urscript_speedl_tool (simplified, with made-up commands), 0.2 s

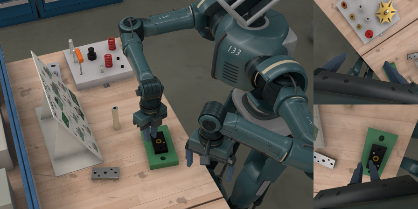R -60 1256 1232, -4 100 -1, 77 3 63, 19. L 114 1098 940, 0 100 2, -88 -1 48, 110. Base. Camera 1343, -2 67 74, 100 3 0

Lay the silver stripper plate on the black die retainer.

right: speedl(in_tool([0.023, -0.175, 0.024, 0.17, 0.17, -0.97]), a=5)
right: rq_move(118)
left: speedl(in_tool([0.000, 0.000, 0.000, 0.00, 0.00, 0.00]), a=5)
left: rq_move(0)
set_base([0.000, 0.000, 0.00])
